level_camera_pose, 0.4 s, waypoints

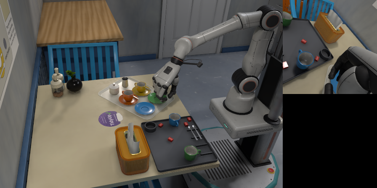R 155 818 1138, 2 100 3, -72 3 -69, 3, tips 24 47 154, 26 82 156, 9 62 104, -14 57 93, -30 56 84. Base. Camera 1655, 2 57 82, 100 -3 0
R539705534502600503428503431003t500500500i500500500m500500500r500500500l500500500 B500500500

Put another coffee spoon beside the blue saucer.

R562708501504600501405504471003t500502500i500502501m499500501r500500501l501500500
